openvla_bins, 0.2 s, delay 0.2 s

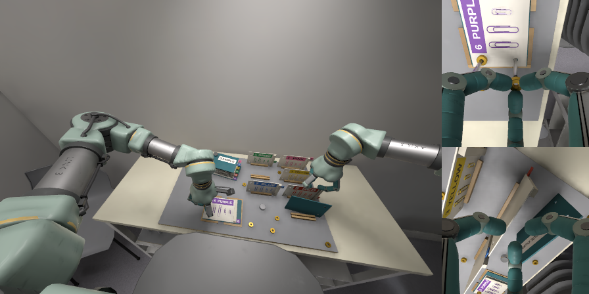R 362 150 577, 1 71 70, -15 69 -70, 25, tips 0 -20 133, 18 10 132, -18 10 133. L -57 222 559, 0 74 67, 37 62 -69, 11, tips 0 14 132, 11 -6 132, -12 -7 132. Base. Camera 628, 0 -75 -67

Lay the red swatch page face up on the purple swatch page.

128 128 128 128 128 128 45 128 128 128 128 128 128 128 128 128 128 131 131 128 128 128 0 128 128 128 128 128 128 128 128 128 128 128 128
